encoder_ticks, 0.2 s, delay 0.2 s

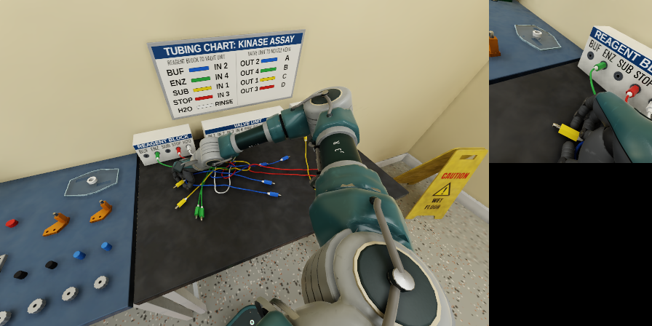R joints 93 56 -118 104 -121 25 -116, 567 -141 -4, -2 33 -94, 98 18 4, 9, tips 18 30 105, 18 65 108, 7 43 74, -10 40 66, -21 39 59. Torso joints 659. Base. Head -41 46. Camera 113 -57 532, 53 -45 -72, -65 -76 0
3108,2686,700,3230,672,2328,732,9,18,30,105,18,65,108,7,43,74,-10,40,66,-21,39,59,659,0,0,2048,1587,2572

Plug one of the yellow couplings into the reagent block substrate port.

3103,2685,700,3227,667,2327,734,2,18,34,106,19,58,108,7,43,74,-10,40,66,-21,39,60,659,0,0,2048,1587,2572
